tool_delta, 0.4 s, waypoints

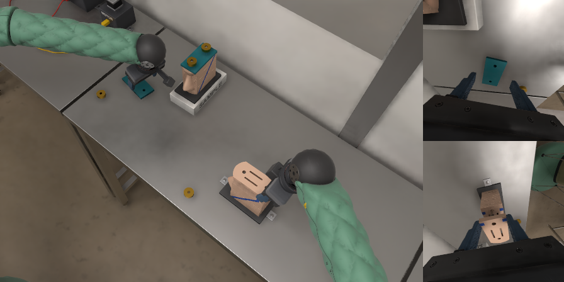R 157 867 354, -25 94 21, -63 0 -77, 55. L -204 946 756, -25 93 28, -75 0 -66, 75. Camera 1879, 1 87 49, 100 -2 0

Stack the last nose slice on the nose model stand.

R505499517500500500490 L500500500
